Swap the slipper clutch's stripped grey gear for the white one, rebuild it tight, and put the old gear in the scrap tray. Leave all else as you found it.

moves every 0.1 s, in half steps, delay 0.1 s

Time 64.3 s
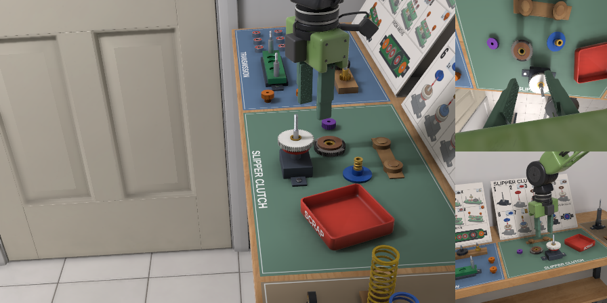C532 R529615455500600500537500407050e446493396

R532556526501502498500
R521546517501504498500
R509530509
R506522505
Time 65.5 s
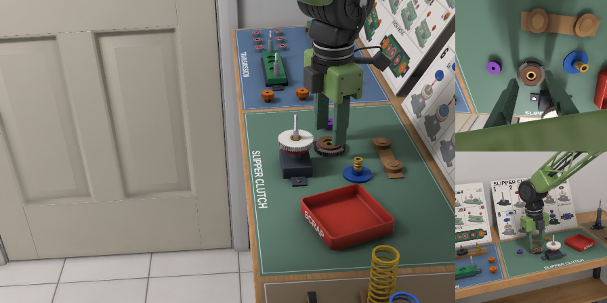C532 R536630461500600500535500406050e455509403

R500524500
R500512500
hold
hold
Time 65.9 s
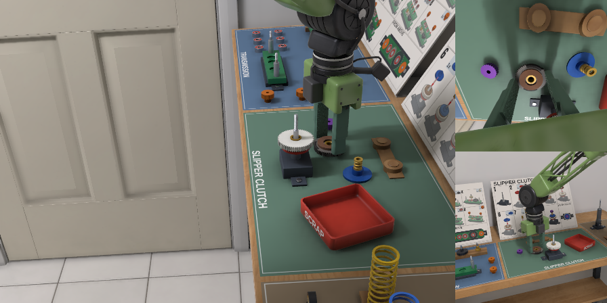C532 R536634461500600500535500406050e455510404

R500502500500500500490
R500502500500500500490
R500502500500500500480
hold
hold
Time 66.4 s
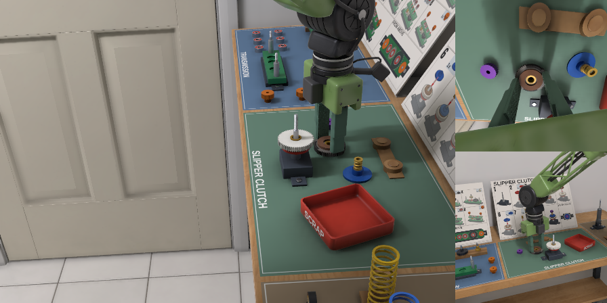C532 R536634461500600500535500406041e455510404

hold
hold
hold
R500492500
R500480500
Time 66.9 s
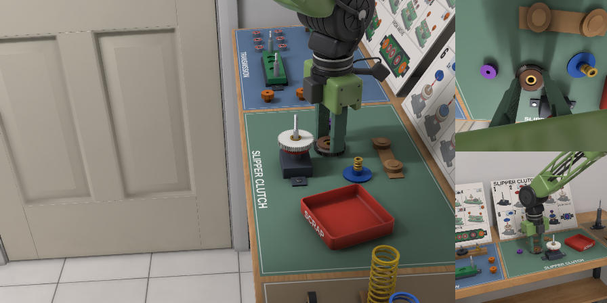C532 R536634461500600500535500406040e455510404

R496454498
R492430494500502500500
R481414484500504500500
R470414474499504502500
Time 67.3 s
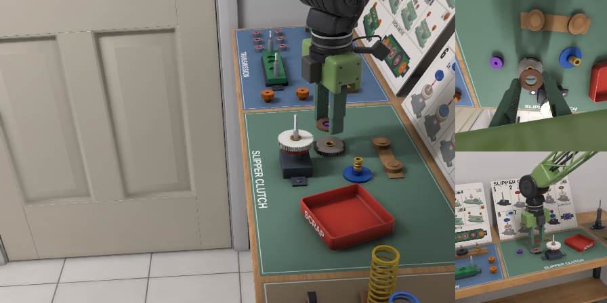C532 R534620459500600500534500406040e451501400

R457422461499504502500
R445440453
R447470454500502500500
R456496463
